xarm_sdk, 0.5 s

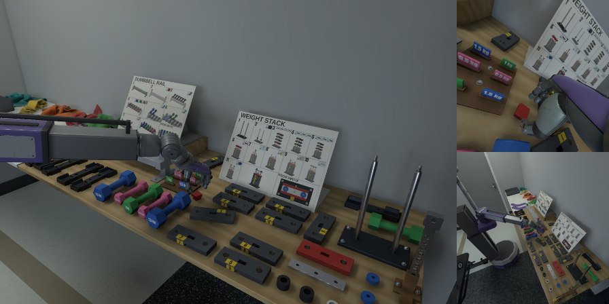R 653 -495 52, 0 0 -100, 93 -38 0, 44, tips 15 18 122, 24 77 123, 6 77 123, -8 32 78, -18 32 70. Base. Camera -146 -1029 630, 81 42 -41, 47 -88 2
arm.set_servo_cartesian([653.1, -494.8, 51.8, 180.0, -0.2, 67.9])
arm.set_gripper_position(403)
arm.move_thumb(15.0, 17.7, 121.9)
arm.move_index(23.6, 77.0, 122.6)
arm.move_middle(5.9, 76.8, 122.8)
arm.move_ring(-8.3, 31.6, 78.3)
arm.move_little(-17.9, 32.4, 70.5)
base.move(0.0, 0.0, 0.0)

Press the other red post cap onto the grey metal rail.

arm.set_servo_cartesian([653.2, -495.8, 49.9, 179.9, 0.1, 67.9])
arm.set_gripper_position(401)
arm.move_index(23.5, 77.0, 122.6)
arm.move_middle(5.9, 77.4, 122.7)
arm.move_ring(-8.4, 31.3, 77.2)
arm.move_little(-18.3, 32.9, 71.1)
base.move(0.0, 0.1, 0.0)
